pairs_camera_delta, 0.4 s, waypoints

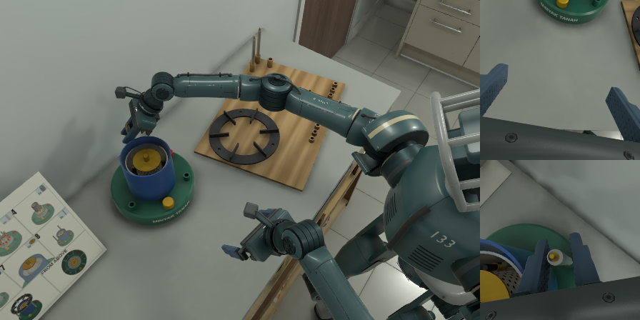R -331 -70 1231, -61 60 52, -29 -78 56, 23. L 13 161 954, -49 8 87, 68 -59 43, 110. Base. Camera 1127, 2 -59 -81

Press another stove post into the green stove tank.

R: position x=+3 y=-42 z=-55 rotation rx=+0.0 ry=+0.1 rz=-0.1 | L: position x=+0 y=+0 z=+0 | base forward=+0 left=+0 turn_left=+0.0
